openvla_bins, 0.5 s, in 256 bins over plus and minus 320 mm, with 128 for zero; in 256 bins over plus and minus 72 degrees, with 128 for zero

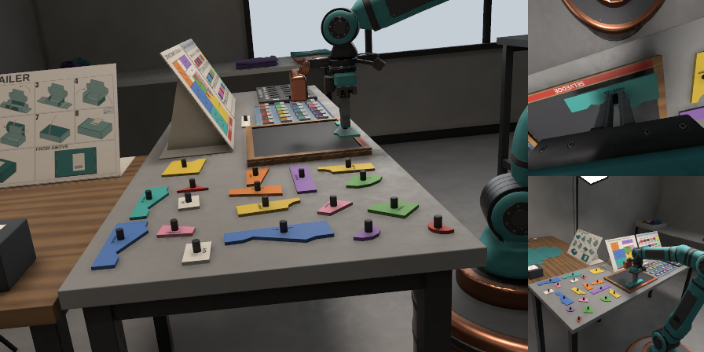R 198 -132 1267, 9 95 29, -2 30 -95, 11. Camera 331, -9 -95 -30

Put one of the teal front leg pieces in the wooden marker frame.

129 136 130 128 128 128 18
